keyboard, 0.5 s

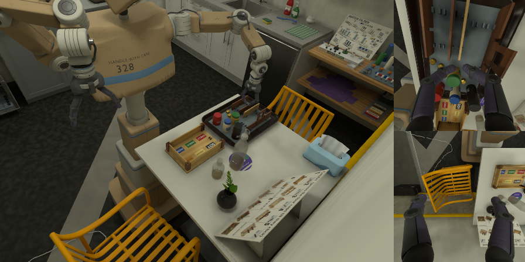R -285 540 584, 0 100 0, 78 0 62, 126, tips 0 -74 146, 0 74 147. L 350 870 1085, -1 100 0, 78 1 -62, 12, tips 0 14 146, 0 -15 146. Base. Camera 1947, 5 72 69, 100 -6 0

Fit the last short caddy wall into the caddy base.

L> d40 f28 w35 e9 x1
